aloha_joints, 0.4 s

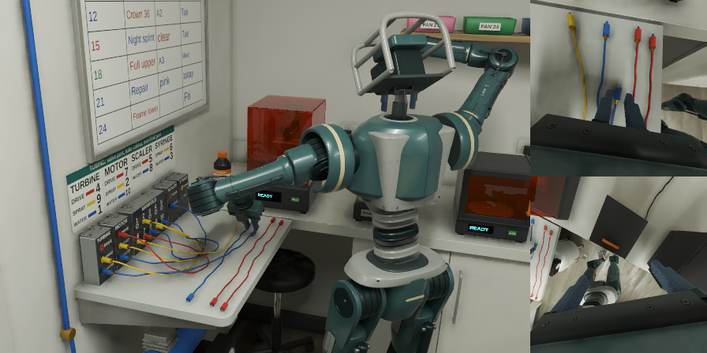R joints -12 133 44 109 139 -96 44, 333 -250 427, 0 0 -100, 0 -100 0, 110. L joints 30 73 -54 118 71 -48 -9, 409 260 39, 33 -38 -87, -76 -65 0, 22. Torso joints 500. Base. Camera -1064 913 773, 85 -41 -33, -42 -91 2
[0.525, 1.279, -0.939, 2.062, 1.237, -0.838, -0.160, 0.20, -0.205, 2.326, 0.760, 1.907, 2.420, -1.673, 0.763, 1.00, 0.500, 0.000, 0.000, 0.000]

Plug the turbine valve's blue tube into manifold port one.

[0.498, 1.230, -0.962, 2.003, 1.202, -0.804, -0.190, 0.20, -0.206, 2.328, 0.760, 1.906, 2.420, -1.672, 0.762, 1.00, 0.500, 0.000, 0.000, 0.000]
